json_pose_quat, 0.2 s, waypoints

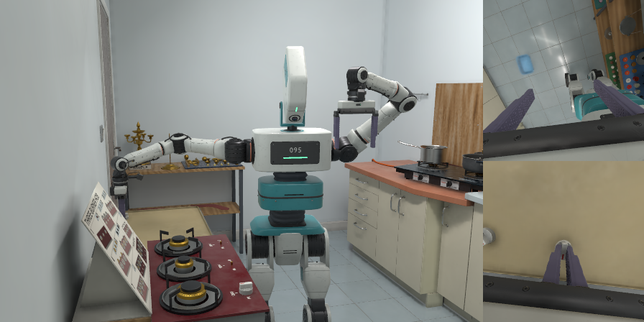R 17 -741 51, 0 0 -100, 99 16 0, 11. L 287 200 416, 0 1 -100, 0 -100 -1, 128. Base. Camera 1840 -333 638, -98 6 -18, 7 100 -1
{"right": {"position": [0.017, -0.741, 0.051], "rotation": [0.000, 0.649, 0.761, 0.001], "gripper": 0.011}, "left": {"position": [0.287, 0.200, 0.416], "rotation": [0.004, -1.000, -0.001, -0.002], "gripper": 0.128}, "base": [0.000, 0.000, 0.000]}

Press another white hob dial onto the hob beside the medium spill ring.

{"right": {"position": [0.017, -0.740, 0.066], "gripper": 0.000}, "left": {"position": [0.286, 0.200, 0.416]}}
